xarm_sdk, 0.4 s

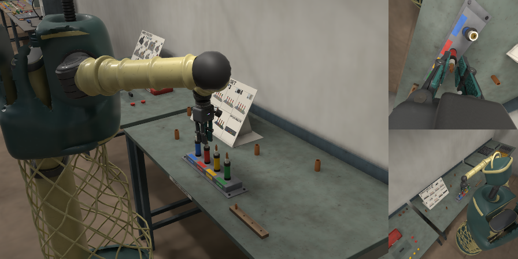R 530 -97 155, 0 0 -100, 82 57 0, 22. Base. Camera 253 -1682 957, 13 89 -43, 98 -17 -5
arm.set_servo_cartesian([530.4, -96.9, 155.0, 179.9, 0.0, 125.0])
arm.set_gripper_position(171)
base.move(0.0, 0.0, 0.0)

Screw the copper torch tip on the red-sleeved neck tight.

arm.set_servo_cartesian([525.8, -102.7, 154.7, 179.9, 0.0, 167.9])
base.move(-0.1, 0.0, 0.0)
